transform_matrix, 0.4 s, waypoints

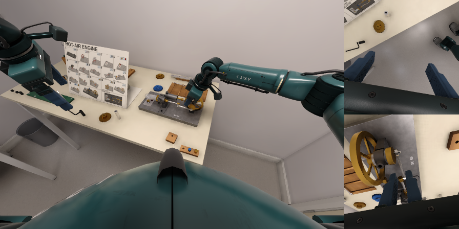R 555 -73 118, 15 32 -93, -93 38 -2, 16. L 393 309 314, 17 -1 -99, -86 -49 -15, 95. Base. Head 0 50. Camera 106 0 560, 64 0 -77, 0 -100 0
right matrix: -0.346 -0.926 0.148 0.555 -0.868 0.376 0.323 -0.073 -0.355 -0.017 -0.935 0.118; gripper: 0.016
left matrix: 0.486 -0.857 0.171 0.393 -0.870 -0.494 -0.006 0.309 0.090 -0.145 -0.985 0.314; gripper: 0.095
base: 0.000 0.000 0.000
head: 0.001 0.874

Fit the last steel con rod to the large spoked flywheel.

right matrix: -0.346 -0.927 0.145 0.553 -0.869 0.375 0.323 -0.078 -0.353 -0.015 -0.935 0.150
left matrix: 0.486 -0.857 0.170 0.393 -0.869 -0.494 -0.006 0.309 0.089 -0.145 -0.985 0.314
head: 0.002 0.874
